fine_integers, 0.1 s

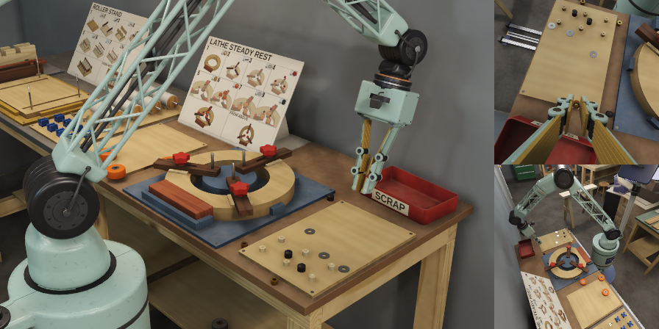R -247 -652 79, -1 33 -94, 99 12 3, 15. Camera -1154 539 827, 67 -60 -43, -67 -74 -1
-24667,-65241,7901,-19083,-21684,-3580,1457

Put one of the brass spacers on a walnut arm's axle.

-19603,-63344,9501,-18594,-23047,-3242,741
